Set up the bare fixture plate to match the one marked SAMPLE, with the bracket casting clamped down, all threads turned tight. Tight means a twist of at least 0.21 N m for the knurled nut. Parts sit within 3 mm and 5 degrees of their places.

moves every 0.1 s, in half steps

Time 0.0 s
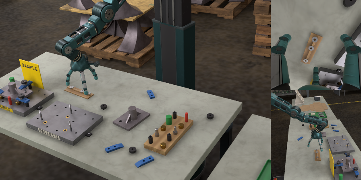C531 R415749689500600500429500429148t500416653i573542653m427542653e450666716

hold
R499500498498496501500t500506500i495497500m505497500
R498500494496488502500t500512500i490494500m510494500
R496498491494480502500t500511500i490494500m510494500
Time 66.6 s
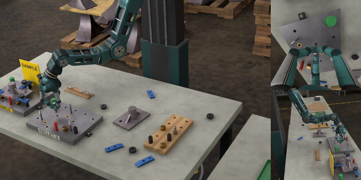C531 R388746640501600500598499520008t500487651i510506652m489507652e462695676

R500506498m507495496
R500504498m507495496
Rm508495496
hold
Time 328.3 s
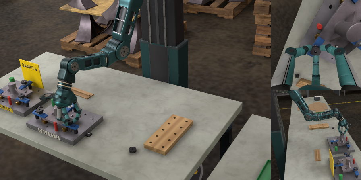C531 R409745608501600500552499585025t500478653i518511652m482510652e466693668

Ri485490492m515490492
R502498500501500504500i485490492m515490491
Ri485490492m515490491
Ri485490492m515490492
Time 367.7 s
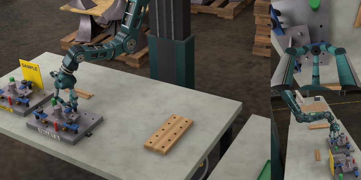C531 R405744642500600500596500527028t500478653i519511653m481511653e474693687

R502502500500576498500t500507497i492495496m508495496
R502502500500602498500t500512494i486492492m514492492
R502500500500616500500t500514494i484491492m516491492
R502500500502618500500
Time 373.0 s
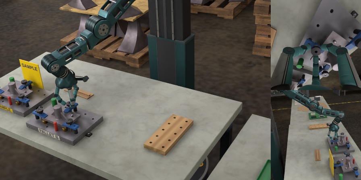C531 R405744642499600498455497411035t500474652i523513652m478513652e448665666

R500502498504382499500
R500502500502382500500
R500500500500382502500
R502500500500382502500
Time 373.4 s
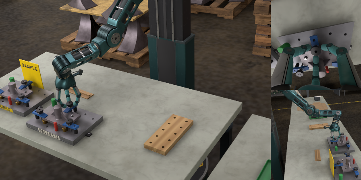C531 R405744642501600499536499407036t500474652i523513652m477513653e460678670

R502500502500382502500
R502502502500382502500
R502502502498382502500
R500500500498382500500
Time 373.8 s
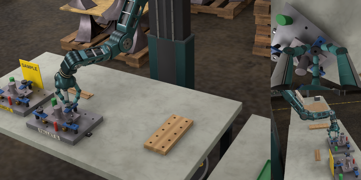C531 R405744642501600500593499464036t500474652i523513652m477513653e471689679

R500500502498386500500
R498500502498404502500
R498502502498426502500
R500500500500458500500
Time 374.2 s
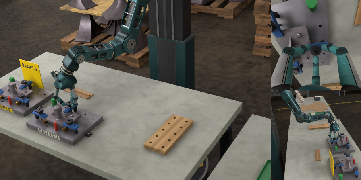C531 R405744642500600500595500532036t500474652i523513652m477513653e474694687

hold
hold
hold
Rt500505500i496498500m505497500
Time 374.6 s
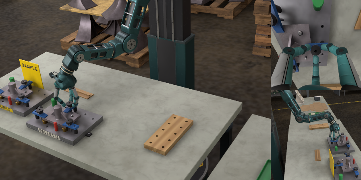C531 R405744642500600500593500538036t500474652i523513652m477513653e474694687

R500502500500506500500
R500502500500524500500t500505500i496497500m505497500
R500500500500546500500t500499500i496497500m505497500
R502500500500576500500t500503499i497498499m504497498
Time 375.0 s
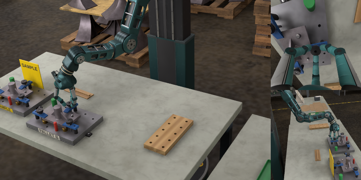C531 R405744642500600500599500516028t500476653i519511653m481511654e474693686

R502500500500602500500t500509496i491495495m511494494
R500500500500616500500t500515494i486492492m516491491
R500500500500618500500t500516494i485491492m516490491
R500500500502618500500t500514494m516490491
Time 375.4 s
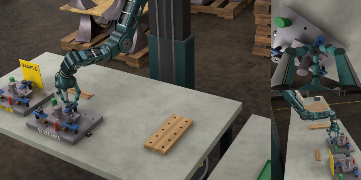C531 R405745642500600499580500440025t500478652i518510652m482510653e469688678

R500498500502618498500m516490491
R500498500500618498500m516490491
R500500500500618500500m516490491
R500498500500618500500
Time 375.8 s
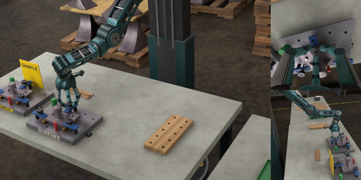C531 R405745642499600499509499400025t500478652i518510652m482510652e458676668

R500498502498618500500
R500498502496618501500
R502498502494618501500
R502498502494618501500
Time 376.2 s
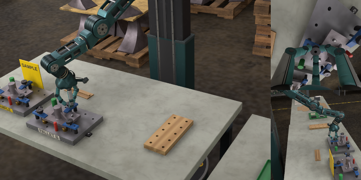C531 R405745642497600498433496426025t500478652i518510652m482510652e446663666

R502498502496618499500
R502498502499618494500i486491492m516489491
R500500502500618492500i486491492m516489491
R500500500501618494500i485491492m516489491
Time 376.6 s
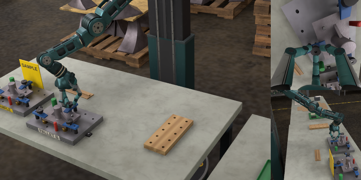C531 R405745642499600500400499501025t500478652i518510652m482510652e442663672

R502500502499618496500m516489491
R502500502498618498500i486491492m516489491
R502500502498618500500i486491492m516489491
R502500500500618500500i485491492m516489491
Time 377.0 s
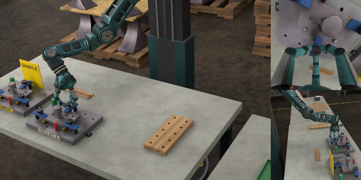C531 R405745642500600500433500574025t500478652i518510652m482510652e450678683

R502498500500620500500i486490492m515489491
R502498500498620502500i486490492m515489491
R502500500498618502500i486490492m515489491
R502500500500618502500i486490492m515489491
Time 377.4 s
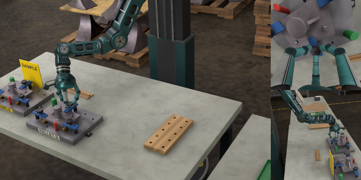C531 R405745642502600500510500599025t500478652i518510652m482510652e463689689

R502498500500616502500i486490492m515489491
R502498500501598504500i486490492m515489491
R502498500501574504500i486490492m515489492
R502498498501542504500i486490492m515489492
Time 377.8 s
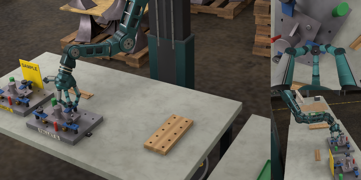C531 R405745642501600499567500574025t500478652i518510652m482510652e472693690

Ri486490492m515489492
Ri486490492m514489492
R500498500500500502500i486490492m514489491
Rt500510496i489492495m511492494
R500498500500498502500t500503499i496497499m504497499
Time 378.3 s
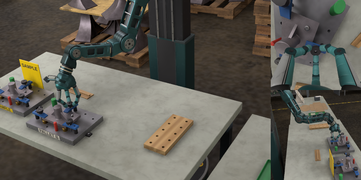C531 R405745642501600499569500572026t500478652i518511652m482510652e473694690

R500498500500492502500t500499500i501500500m499500500
R500498500500476500500t500499500i501501500
R500500500500454500500t500498499i501501499m499501499
R500500500500424500500i502501500m498501500
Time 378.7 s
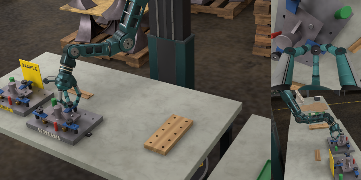C531 R405745642500600500551500586030t500475652i520512652m481511652e472693690

R500500500500398500500t500498500m497501500
R498500500500384500500t500498500i502501500
R498500498500382500500t500499500
R498500498500382500500m499501500
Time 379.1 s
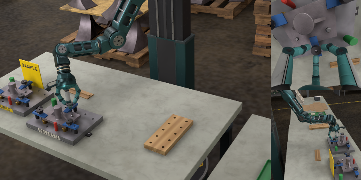C531 R405745642500600500473500596035t500474652i522513652m479512652e462688688

R498498500498382500500m498501500
R498498500498382500500
R498498500500382500500
R500500498502382500500
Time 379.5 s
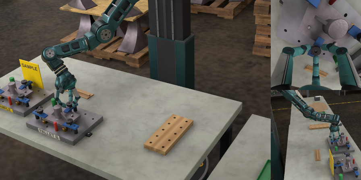C531 R405745642499600500410500544036t500474652i523513652m477513652e449676681

R502498498500382502500
R502498500499382504500
R504500499499382506500
R504500499501382506500
